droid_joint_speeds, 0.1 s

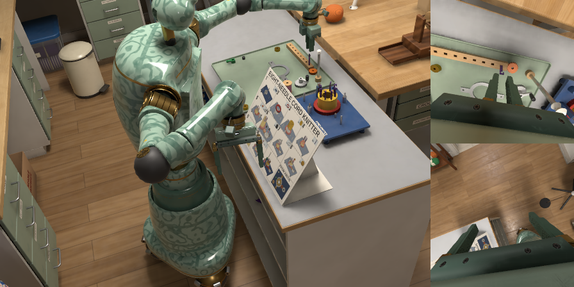R joints 156 77 -125 137 -146 147 -113, 344 -399 283, 10 -41 -91, -96 -26 1, 110. L joints 94 58 -87 64 121 -104 65, 558 492 118, 1 0 -100, 45 -89 0, 17. Torso joints 283. Base. Camera 512 -1316 1241, -18 71 -68, 98 13 -12

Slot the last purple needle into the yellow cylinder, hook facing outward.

[-0.02, -0.02, 0.01, -0.01, 0.01, -0.01, 0.02, 0.00, -0.21, -0.12, -0.02, -0.21, -0.07, 0.13, -0.14, 0.85, 0.000, 0.000, 0.000, 0.00]
